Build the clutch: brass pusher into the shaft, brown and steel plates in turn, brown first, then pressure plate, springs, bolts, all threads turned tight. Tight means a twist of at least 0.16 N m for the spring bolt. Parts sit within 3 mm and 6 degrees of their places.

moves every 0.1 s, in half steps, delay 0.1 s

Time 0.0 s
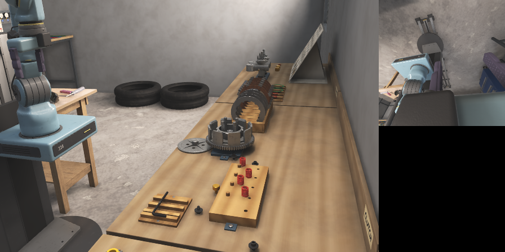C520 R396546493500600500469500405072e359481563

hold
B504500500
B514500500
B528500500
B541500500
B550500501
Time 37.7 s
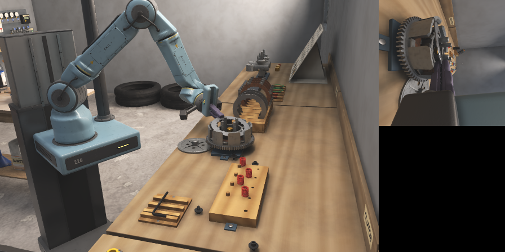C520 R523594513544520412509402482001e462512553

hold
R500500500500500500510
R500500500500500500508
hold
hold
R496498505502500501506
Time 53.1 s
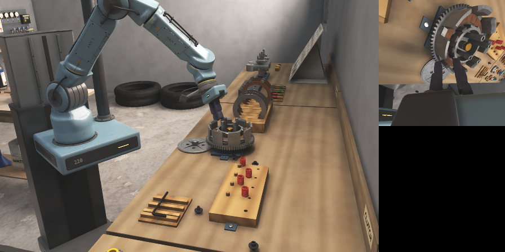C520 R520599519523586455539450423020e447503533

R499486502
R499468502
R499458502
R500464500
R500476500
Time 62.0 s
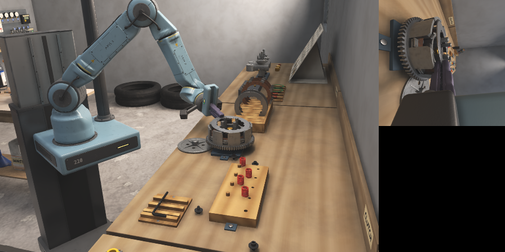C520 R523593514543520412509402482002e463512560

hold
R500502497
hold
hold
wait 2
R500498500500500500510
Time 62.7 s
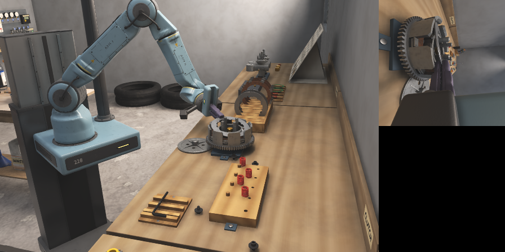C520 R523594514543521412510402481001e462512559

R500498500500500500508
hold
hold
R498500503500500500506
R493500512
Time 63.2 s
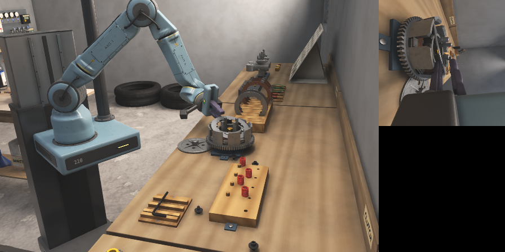C520 R523594514543521412510402481014e462512559

R490500520503500502500
R494498515512500507500
R498496506524500511500
R499494502529500514500
R498494503531500515500
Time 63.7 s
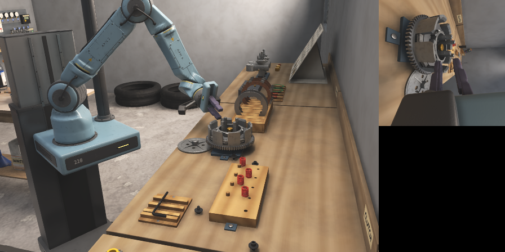C520 R521593517541537417517407467020e457506556

R496496505533500517500
R498494503533500517500
R499494504534500515500
R498494506534500515500
R499492504531500515500
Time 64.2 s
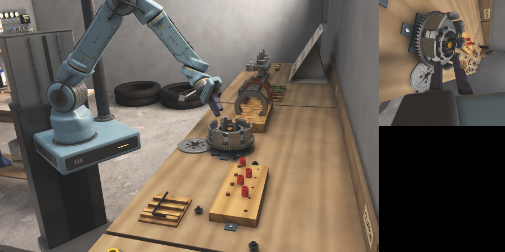C520 R521592518533567433530425440020e448500547

R498492503531500515500
R496494505531500515500
R496494505528498513500
R499496504521498508500
R500496503514500505500
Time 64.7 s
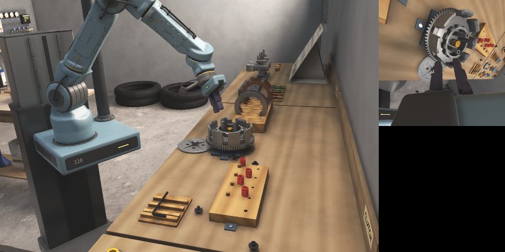C520 R520590520524585453538447424020e443498538

hold
R499502502502500501500
R498502499
hold
hold
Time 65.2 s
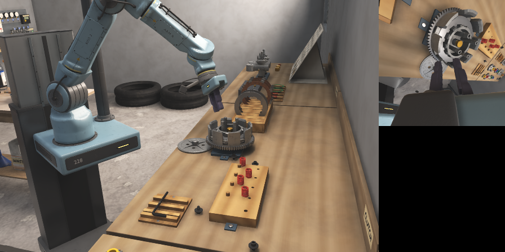C520 R520590520523587456539450423020e443498537

hold
R504494511503504500500
R511488523507508498500
R521478543510514493500
R529468559516518489500
R535464571518522489500e507502510
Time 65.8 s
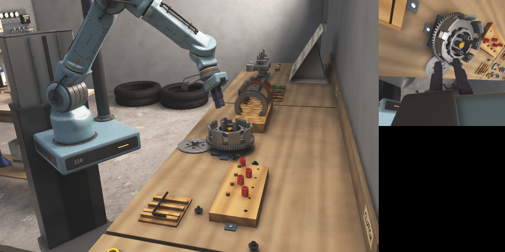C520 R523586527523588459530454417020e444498539

R539464576521526488494
R539470579521526488500
R540474584521524485500
R543480584521524485500
R543486584521524488500
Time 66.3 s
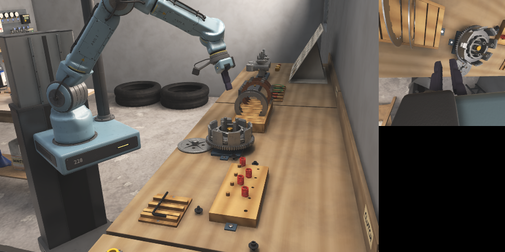C520 R534578548526592471505469405014e449501545

R543490586522526487500
R541490585521524485500
R545494588520522487500
R546500589518522489500
R544506585516518492500
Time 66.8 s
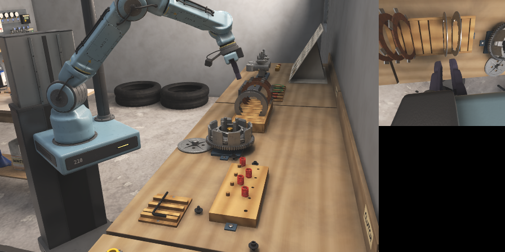C520 R546575573532593483480489403014e458507555

R539508579513514492500
R529508559509510494500e525530526
R517506535505506496500
R509502514502504497500
hold
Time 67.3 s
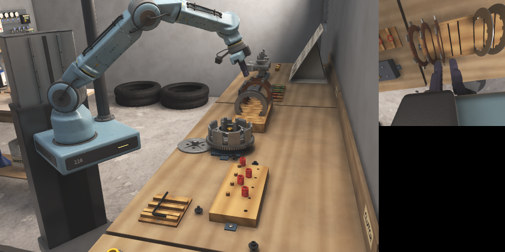C520 R554577588536593488469499405014e464514562

hold
hold
R503508500
R507518498
R510530493
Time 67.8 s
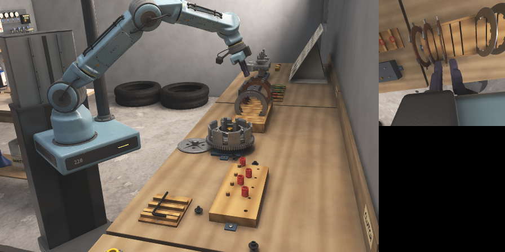C520 R555578588536592487468499405014e465515562

R512534491
R510530493
R506518495
R502508497
hold
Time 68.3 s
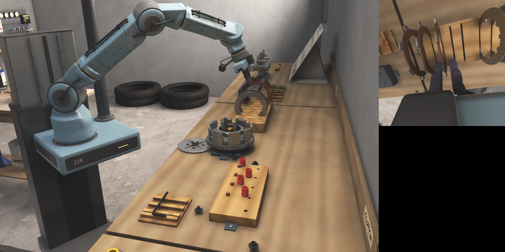C520 R557585586536592487468499405014e467518561

hold
R499500502500500500486
hold
hold
hold
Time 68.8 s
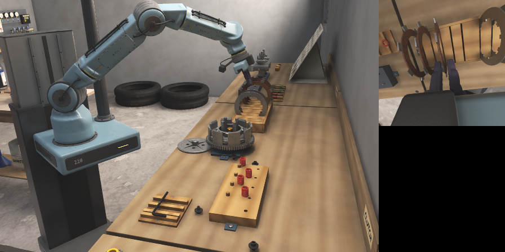C520 R557585587536592487468499405003e467518561

hold
hold
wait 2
R500484500
R501466498
R500436497497498500500
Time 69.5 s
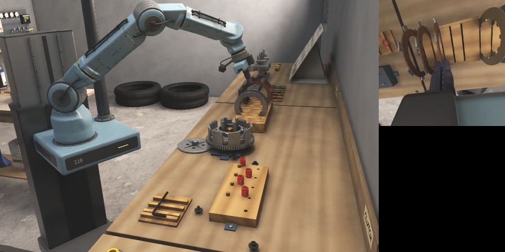C520 R557583587536592487468499405003e466517561

R497414490492498501500
R489408477480494503500
R485418464469490505500
R479430455465490507500
R475438447464490505500
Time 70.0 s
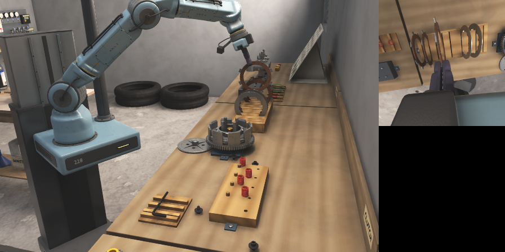C520 R555561581534590474474482405003e461511566

R471452439464490505500
R467464431464490505500
R464476424464490505500e463464483
R462484417464490505500
R460492416464490505500
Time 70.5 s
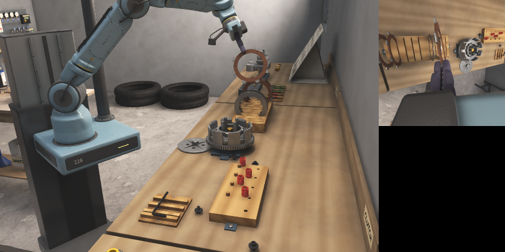C520 R546550562534578448485450415002e451501563

R459496418462490507500
R459500418462490507500
R459504418464490505500
R459510420464490505500
R461520421464490505500
